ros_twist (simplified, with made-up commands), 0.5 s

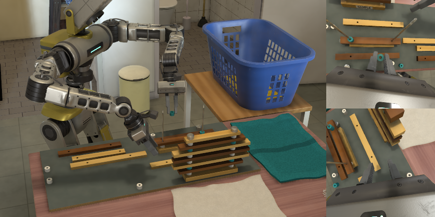R 540 -271 118, 45 26 -85, 50 -86 0, 40. L 496 -33 146, 28 -45 -85, -85 -53 0, 19. Base. Camera 1239 -1577 1112, -40 78 -49, 89 46 1

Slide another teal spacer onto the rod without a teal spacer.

right_twist: {linear: {x: 0.000, y: 0.000, z: 0.000}, angular: {x: 0.00, y: 0.00, z: 0.00}}
right_gripper: {position: 0.040}
left_twist: {linear: {x: -0.014, y: -0.115, z: 0.134}, angular: {x: -0.01, y: -0.01, z: -0.17}}
left_gripper: {position: 0.013}
cmd_vel: {linear: {x: 0.000, y: 0.000}, angular: {z: 0.000}}
